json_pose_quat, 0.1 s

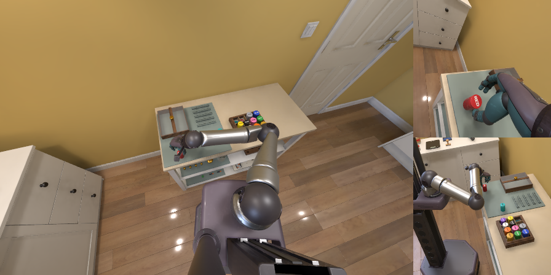R 349 330 87, 0 -1 -100, 47 88 -1, 49, tips 15 15 124, 24 79 125, 6 79 126, -10 40 66, -22 39 60. Base. Camera 10 157 813, 51 2 -86, 4 -100 0
{"arm": {"position": [0.349, 0.330, 0.087], "rotation": [0.000, 0.242, 0.970, -0.003], "gripper": 0.049, "thumb": [0.015, 0.015, 0.124], "index": [0.024, 0.079, 0.125], "middle": [0.006, 0.079, 0.126], "ring": [-0.010, 0.040, 0.066], "little": [-0.022, 0.039, 0.060]}, "base": [0.000, 0.000, 0.000]}

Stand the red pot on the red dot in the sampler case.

{"arm": {"position": [0.349, 0.329, 0.082], "gripper": 0.050, "thumb": [0.014, 0.014, 0.125], "little": [-0.021, 0.039, 0.060]}}
